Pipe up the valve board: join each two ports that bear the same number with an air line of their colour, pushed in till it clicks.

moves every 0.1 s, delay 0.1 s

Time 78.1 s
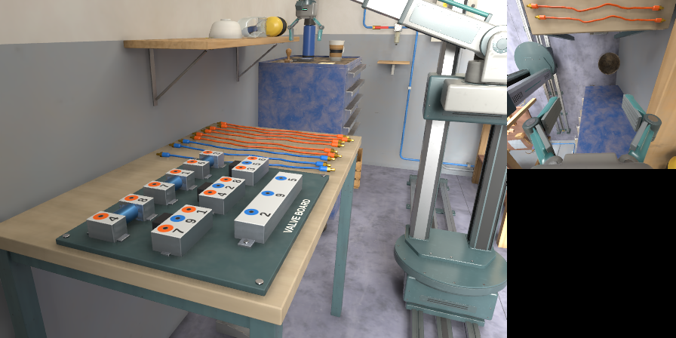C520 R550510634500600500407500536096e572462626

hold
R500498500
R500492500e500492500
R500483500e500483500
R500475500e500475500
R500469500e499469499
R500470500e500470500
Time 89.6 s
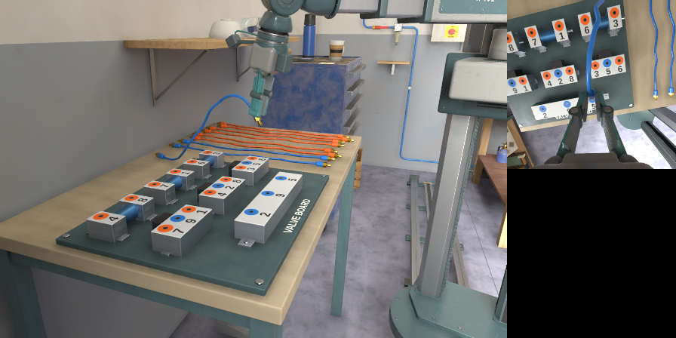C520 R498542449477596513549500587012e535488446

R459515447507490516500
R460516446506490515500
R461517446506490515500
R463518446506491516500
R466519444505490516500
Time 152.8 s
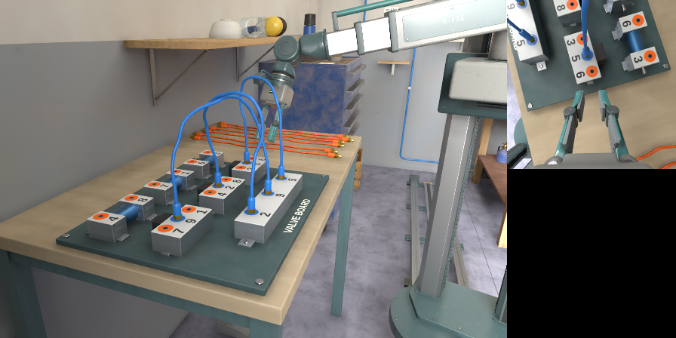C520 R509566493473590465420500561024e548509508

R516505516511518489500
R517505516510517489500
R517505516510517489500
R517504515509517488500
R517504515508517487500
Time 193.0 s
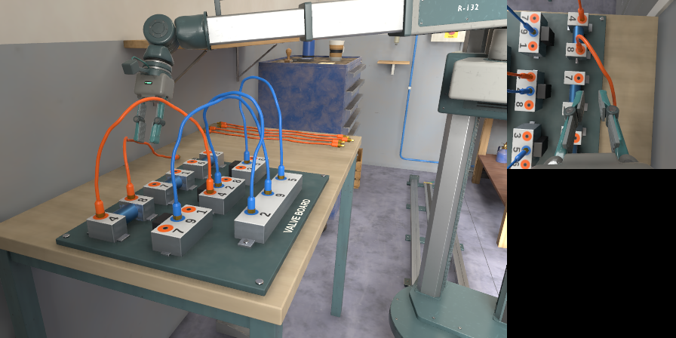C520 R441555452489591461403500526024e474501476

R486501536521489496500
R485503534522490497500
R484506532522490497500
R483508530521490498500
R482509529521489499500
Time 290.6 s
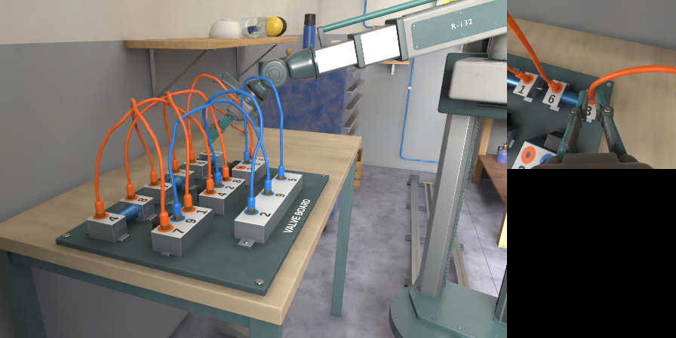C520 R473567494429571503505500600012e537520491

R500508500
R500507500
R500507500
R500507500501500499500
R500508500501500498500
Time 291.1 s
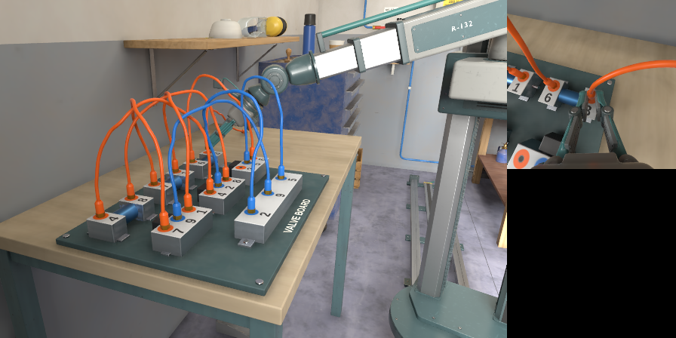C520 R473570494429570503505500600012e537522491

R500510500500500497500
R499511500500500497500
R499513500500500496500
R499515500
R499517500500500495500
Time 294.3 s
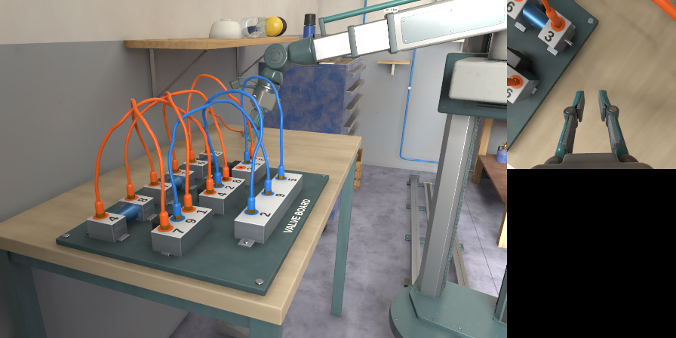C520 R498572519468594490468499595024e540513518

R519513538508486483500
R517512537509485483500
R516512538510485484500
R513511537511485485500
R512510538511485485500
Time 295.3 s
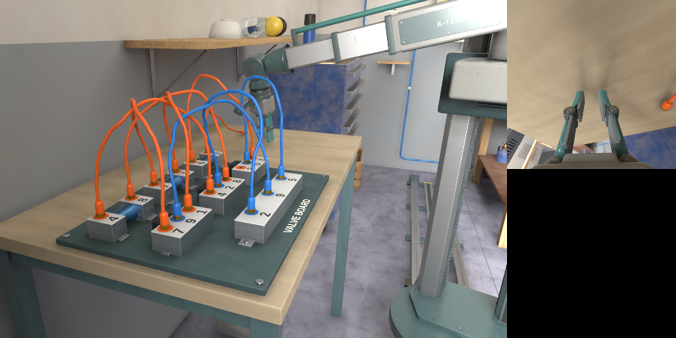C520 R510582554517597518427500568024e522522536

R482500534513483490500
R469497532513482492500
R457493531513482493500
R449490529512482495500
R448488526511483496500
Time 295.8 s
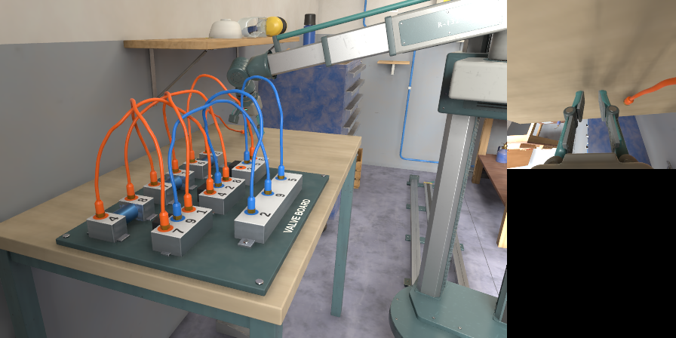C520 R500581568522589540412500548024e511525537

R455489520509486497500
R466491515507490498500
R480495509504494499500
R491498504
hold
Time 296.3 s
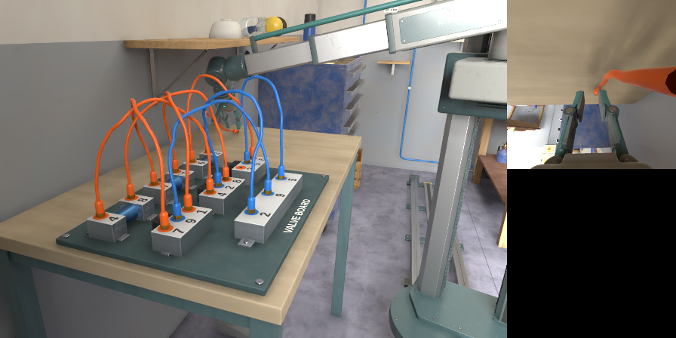C520 R482577577517582554405500530024e496525539

hold
hold
hold
hold
hold
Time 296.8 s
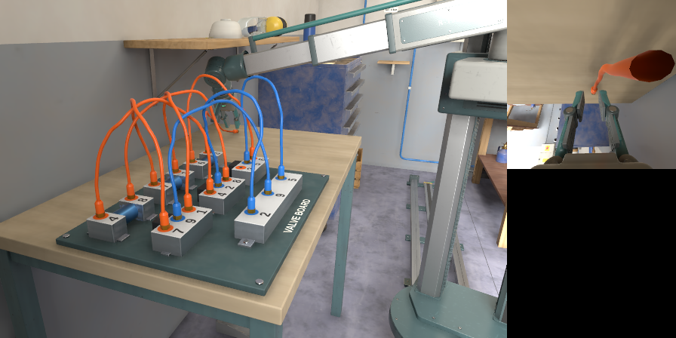C520 R482577577517582555404500529024e495525539

hold
hold
hold
hold
R502505511500502500500
R503510522500505500500
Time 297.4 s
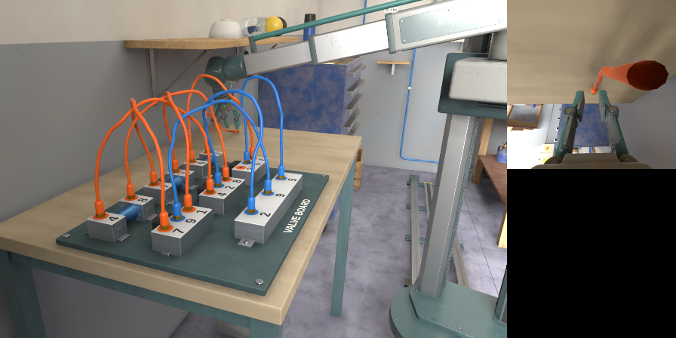C520 R482577577517582555404500529024e495525539

R503515526500506500500
R503516522
R503515515500502500500
R502512509
R501508504500501500500
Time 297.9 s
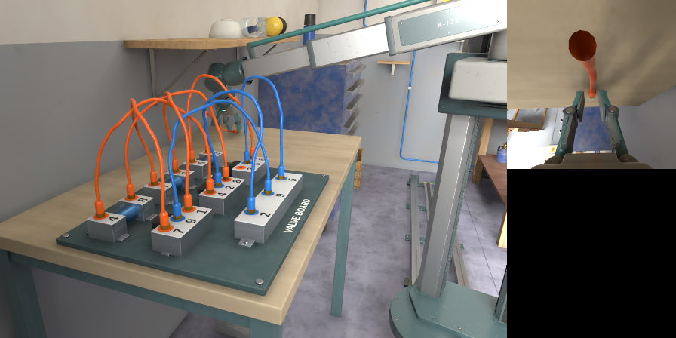C520 R483583586520582554406500535024e494530547

hold
hold
hold
R500500500500500500476
hold
hold
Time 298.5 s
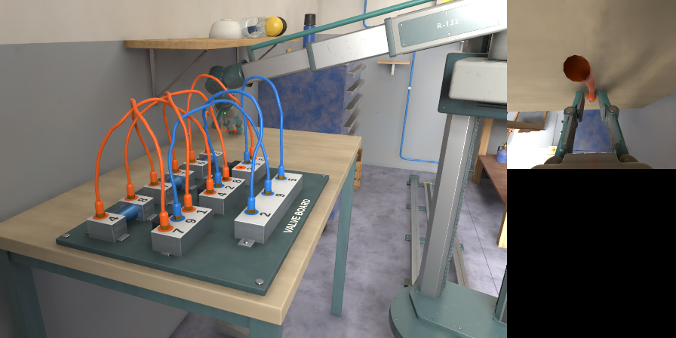C520 R484585587521582553407500536022e494532548

hold
hold
hold
hold
hold
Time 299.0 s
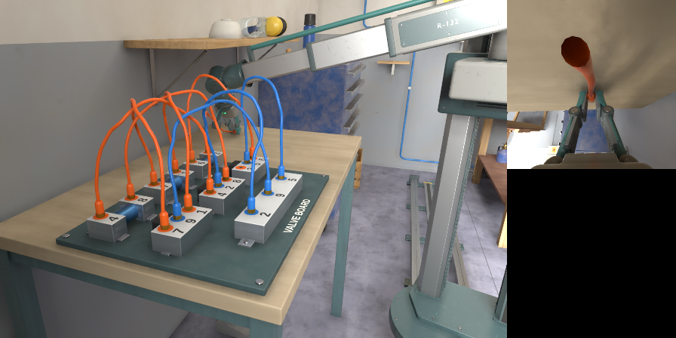C520 R484585587521582553407500536013e494532548

R501492490500501500500
R503484477500502500500
R510483460500505500500
R518487449500507500500
R524495443500509500500
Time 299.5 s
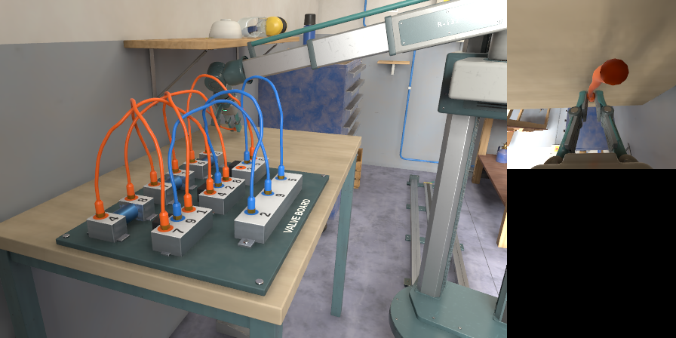C520 R485581580522582553408500538013e495528542

R527500441500510500500
R529505442500511500500
R530507442499511500500
R530507442497512501500
R529505441496512502500
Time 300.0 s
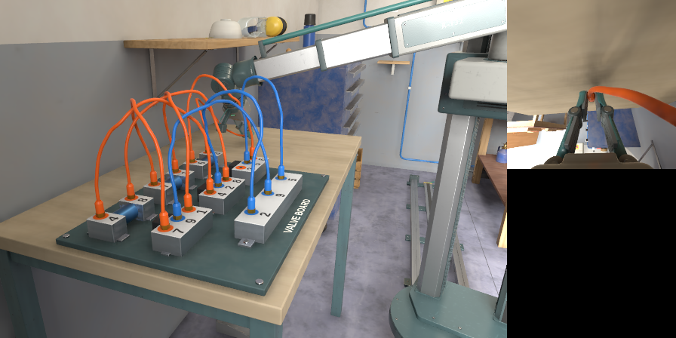C520 R496581554529582549414499552013e503528521

R528502441494514504500
R527499440492515506500
R524495442490515508500
R521492445489515510500
R517490450488515512500
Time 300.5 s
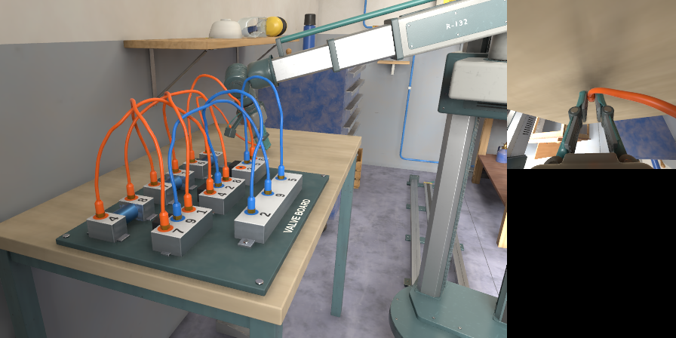C520 R509581527532588535427499569013e514525504

R514489455488515513500
R512488459488514514500
R509486461488513515500
R507486463489512515500
R505486465490512516500
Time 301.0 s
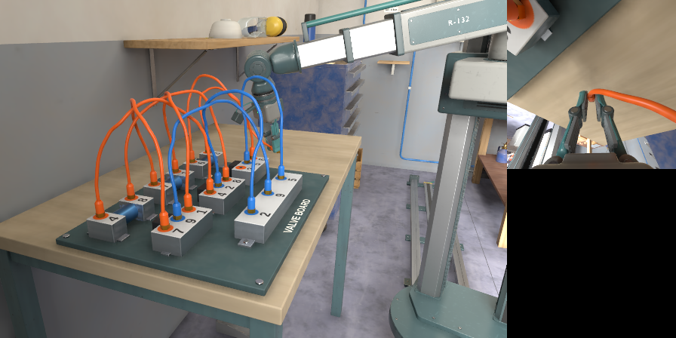C520 R515576507518598513445499583013e529515497

R503487466490512517500
R501486466491511517500
R499487467491511518500
R497487467492510518500
R495488469492509519500
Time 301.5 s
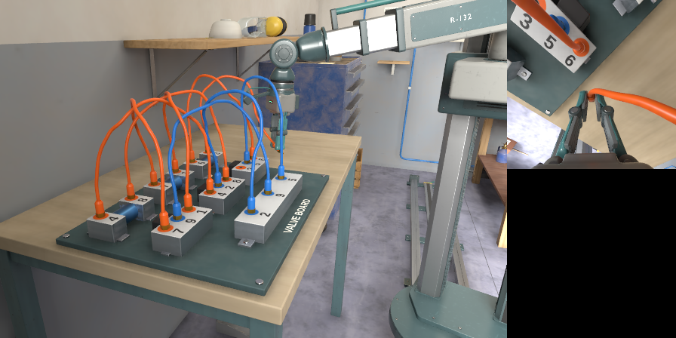C520 R516570489490599496462500593013e547508490

R492488469493508520500
R489489470493508520500
R486490471493507521500
R482491471494507521500
R478493472494506521500
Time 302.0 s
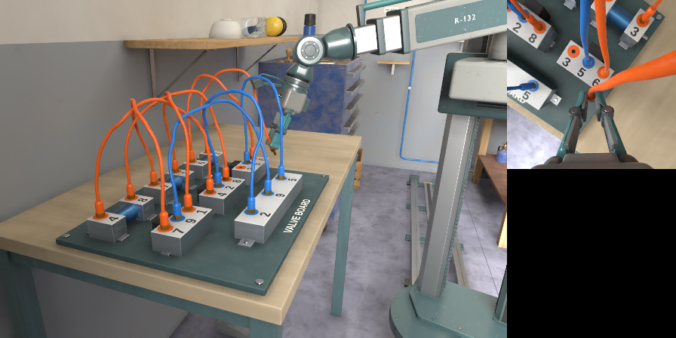C520 R512565477462592490474500596013e557507483

R472497472495506520500
R467501474496505517500
R467505480498503512500
R471508486499502507500
R482506493
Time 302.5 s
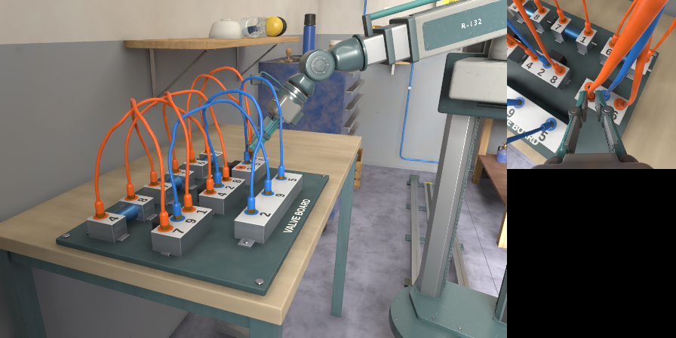C520 R499564465437577489482500598013e558514474

R492503497499500501500
hold
hold
hold
hold
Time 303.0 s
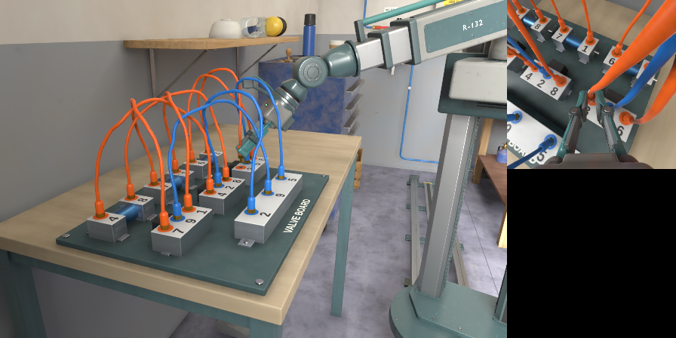C520 R494566464435575488483500599013e555516473

R500505501
R499510501
R499511501
R499508500
R500506500
R500506500
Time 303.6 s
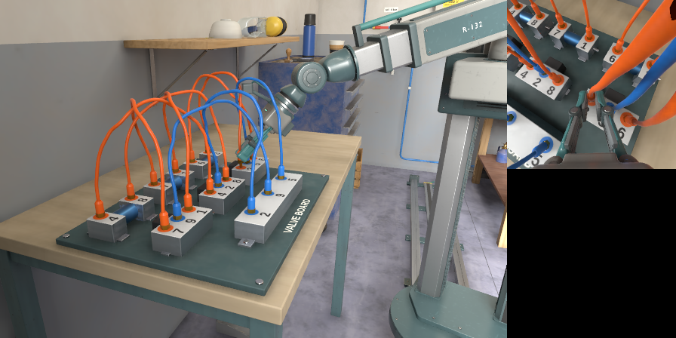C520 R494569464435575488483500599013e554519473

R500507500
R500509500501500499500
R499511500501500498500
R499512500501500497500
R498514500501500496500
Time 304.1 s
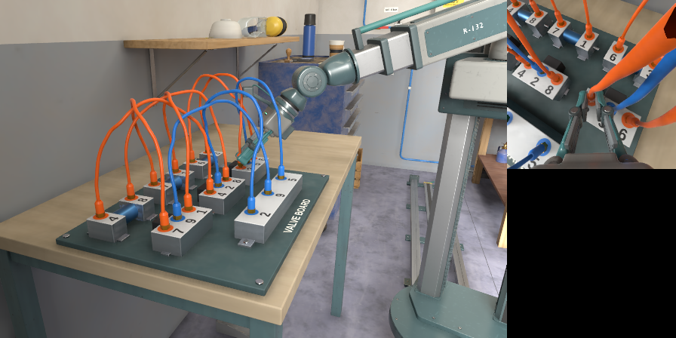C520 R494571464435575489483500599013e554520473

R498515500
R498517500501500496500
R497516500
R497517500
R497516499
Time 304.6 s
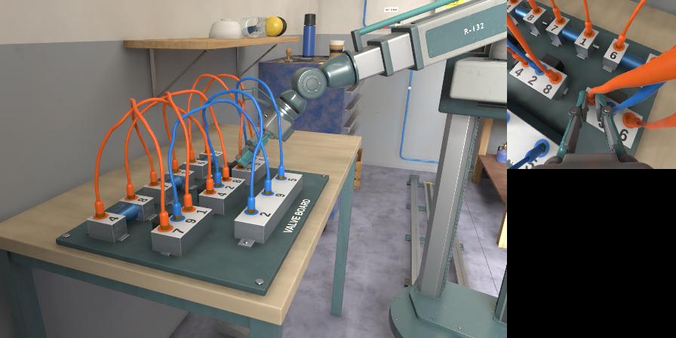C520 R494572464435575489483500599013e554522473

R498512500501500497500
R499507500500500498500
R500503500
R500499500500500499500
hold
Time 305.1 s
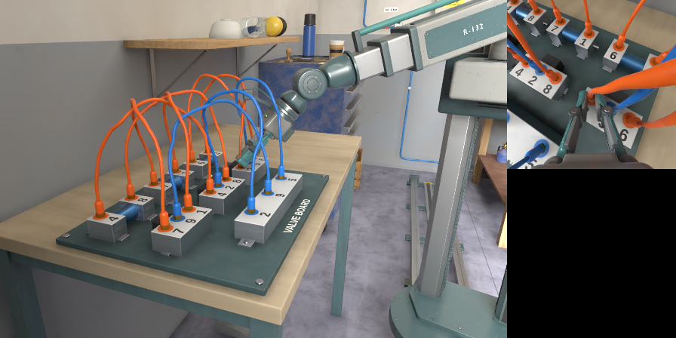C520 R494572464435575489483500599013e555521473

hold
hold
R500499500500500500511
R502498500
R508487502
R517474504500500499500
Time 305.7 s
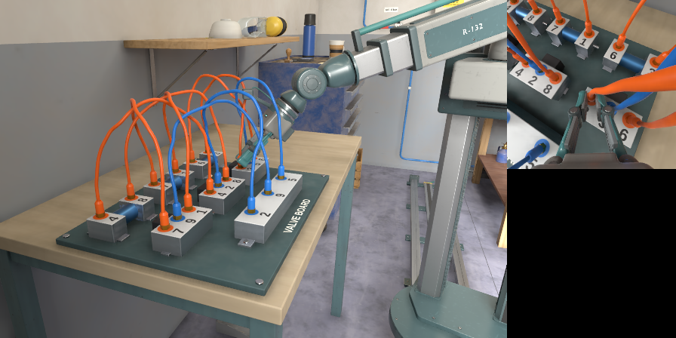C520 R494571464435575489483500599017e555521473

R523462510501499495500
R525458515502499490500
R521463521504498484500
R517470525504498480500
R518473530505498478500
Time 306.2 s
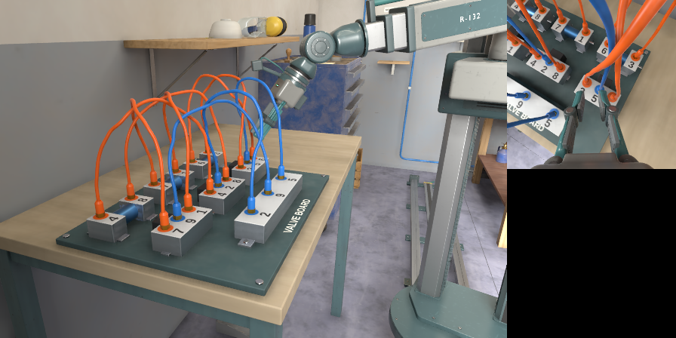C520 R504555470446584490481500598024e560505477

R523472535505498478500
R530471538504497480500
R533473538503497484500
R531478532503498489500
R525483524502499493500
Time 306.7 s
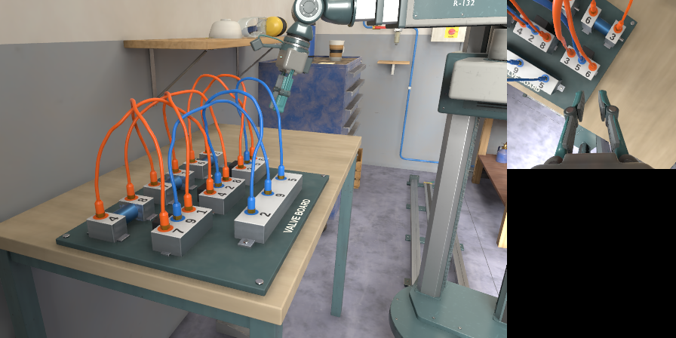C520 R517542486475596494477500597024e557486489

R515490514
hold
hold
hold
hold
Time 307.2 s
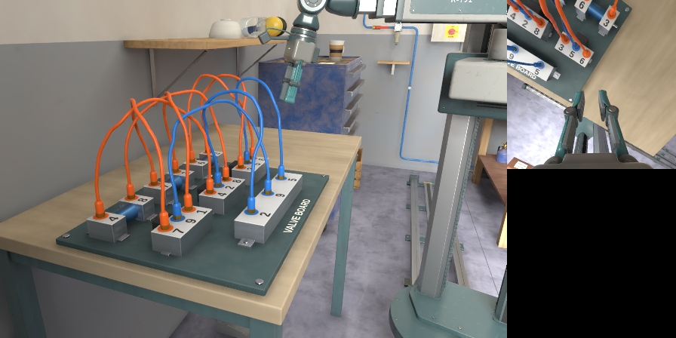C520 R521539490477597494477500597024e559484491

hold
hold
hold
hold
hold
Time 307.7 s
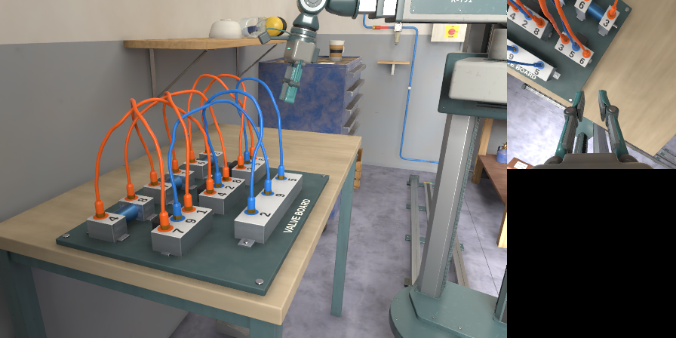C520 R521539490478597495477500597024e559484491

done
